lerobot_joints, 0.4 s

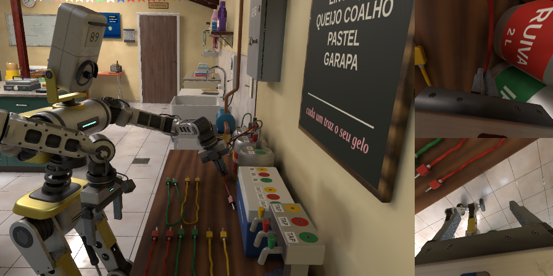R joints -29 121 24 126 108 -68 46, 344 -291 102, 0 0 -100, 0 -100 0, 110. L joints 59 47 -56 104 49 -89 144, 536 246 62, 45 7 -89, 88 13 46, 5. Torso joints 409. Base. Camera 768 -912 553, -24 93 -28, 97 26 2
{"right_j1.pos": -29.2, "right_j2.pos": 121.3, "right_j3.pos": 24.0, "right_j4.pos": 125.7, "right_j5.pos": 108.0, "right_j6.pos": -67.7, "right_j7.pos": 46.5, "right_grip.pos": 100, "left_j1.pos": 59.4, "left_j2.pos": 46.8, "left_j3.pos": -56.2, "left_j4.pos": 103.6, "left_j5.pos": 49.4, "left_j6.pos": -88.9, "left_j7.pos": 144.1, "left_grip.pos": 5, "t1.pos": 408.5, "forward.pos": 0.0, "left.pos": 0.0, "turn_left.pos": 0.0}

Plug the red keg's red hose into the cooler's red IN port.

{"right_j1.pos": -29.3, "right_j2.pos": 121.4, "right_j3.pos": 24.0, "right_j4.pos": 125.7, "right_j5.pos": 108.0, "right_j6.pos": -67.6, "right_j7.pos": 46.5, "right_grip.pos": 100, "left_j1.pos": 55.7, "left_j2.pos": 49.2, "left_j3.pos": -57.3, "left_j4.pos": 110.7, "left_j5.pos": 48.5, "left_j6.pos": -86.7, "left_j7.pos": 144.6, "left_grip.pos": 19, "t1.pos": 408.6, "forward.pos": 0.0, "left.pos": 0.0, "turn_left.pos": 0.0}
